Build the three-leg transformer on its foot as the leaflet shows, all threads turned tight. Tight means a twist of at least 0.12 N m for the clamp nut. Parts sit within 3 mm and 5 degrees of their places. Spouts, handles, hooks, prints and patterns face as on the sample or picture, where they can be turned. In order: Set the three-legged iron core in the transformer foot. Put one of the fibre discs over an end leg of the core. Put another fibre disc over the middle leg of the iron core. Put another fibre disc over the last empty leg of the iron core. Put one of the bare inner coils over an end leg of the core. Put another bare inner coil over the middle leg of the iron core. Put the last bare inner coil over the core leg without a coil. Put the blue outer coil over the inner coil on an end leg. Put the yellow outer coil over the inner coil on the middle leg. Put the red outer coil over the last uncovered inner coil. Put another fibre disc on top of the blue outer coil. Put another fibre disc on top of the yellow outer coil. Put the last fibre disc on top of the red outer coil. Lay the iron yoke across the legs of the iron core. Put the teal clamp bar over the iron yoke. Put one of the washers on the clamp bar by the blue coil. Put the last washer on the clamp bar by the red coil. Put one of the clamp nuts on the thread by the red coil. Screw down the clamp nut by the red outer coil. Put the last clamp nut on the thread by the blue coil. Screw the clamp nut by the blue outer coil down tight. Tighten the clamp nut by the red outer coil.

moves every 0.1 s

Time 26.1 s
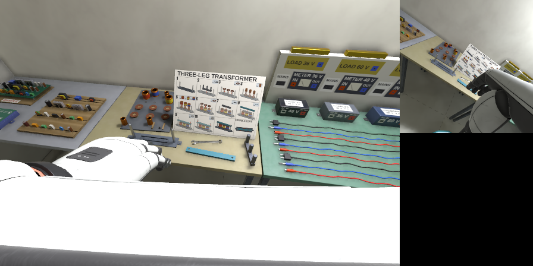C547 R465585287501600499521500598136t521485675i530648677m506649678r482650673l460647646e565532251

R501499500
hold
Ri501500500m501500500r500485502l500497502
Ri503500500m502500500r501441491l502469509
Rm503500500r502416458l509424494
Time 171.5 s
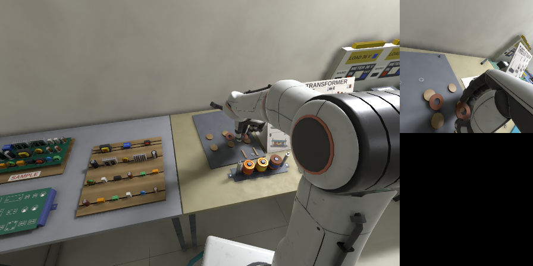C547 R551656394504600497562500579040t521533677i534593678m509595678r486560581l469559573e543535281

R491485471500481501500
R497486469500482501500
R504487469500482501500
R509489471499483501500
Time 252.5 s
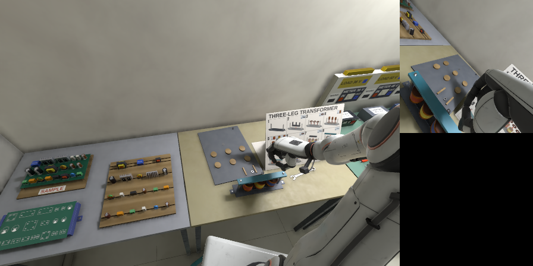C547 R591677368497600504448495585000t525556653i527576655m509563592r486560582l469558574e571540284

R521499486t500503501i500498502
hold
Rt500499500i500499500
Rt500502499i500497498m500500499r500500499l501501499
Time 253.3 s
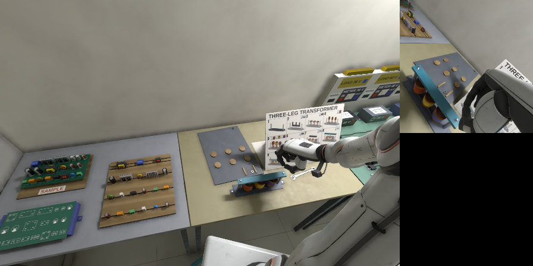C547 R596674365497600504448495585000t524556654i526576657m509562603r486557591l470556582e572539281

R485485510500505500500t500490500i498512500m500500503r500500503
R476490518499508499500
R468495525499510499500
R464499529499511500500i500501500
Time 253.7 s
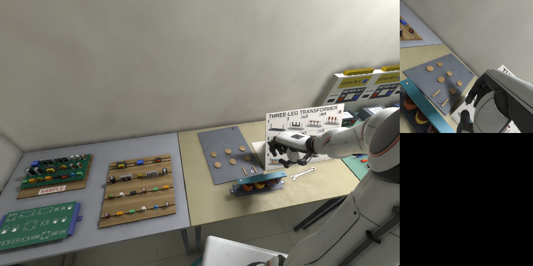C547 R587670373498600502458497591007t524546654i525587657m509562605r486557594l470556584e565537280

R463501531500511500500
R465503530500511499500
R467506529500510499500
R475508524501508500500
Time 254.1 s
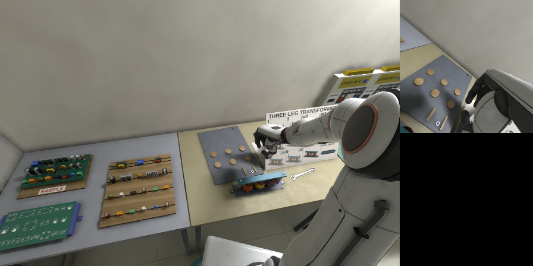C547 R572672386499600500473500596008t524546654i525588657m509562606r486557594l470556584e559537285

R484510515501506500500
R492507507
R498502501501501500500
hold
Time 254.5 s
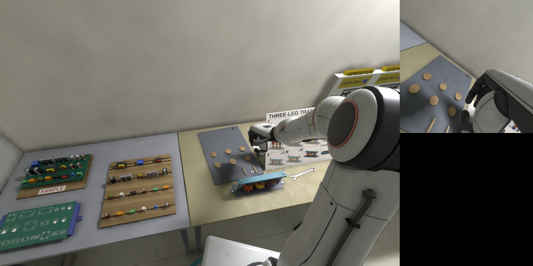C547 R567675390499600500479500598008t524546654i525588657m509562606r486557594l470556584e558538288

hold
hold
hold
hold
R499500499
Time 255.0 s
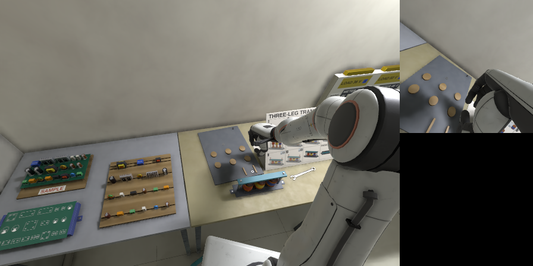C547 R568675390499600500479499598008t524546654i525588657m509562606r486557594l470556584e558538288

hold
hold
hold
R500490500500493500500
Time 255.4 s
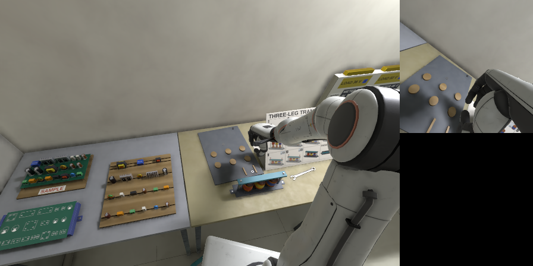C547 R567675390499600500478500597008t524546654i525588657m509562606r486557594l470556584e558538288

R501482499500487501500
R507480496499483501500
R513485492499482501500
R517495490499481502500
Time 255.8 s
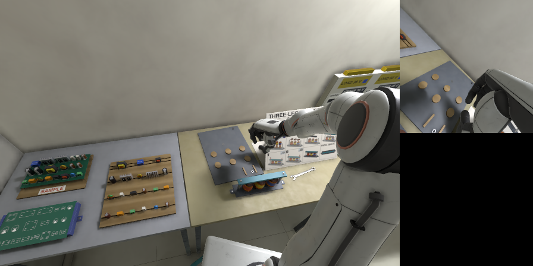C547 R570668388499600500454499589008t524546654i525588657m509562606r486557594l470556584e560538287

R518504488499481502500
R516511487499481501500
R515513486499481501500
R513515486499482502500
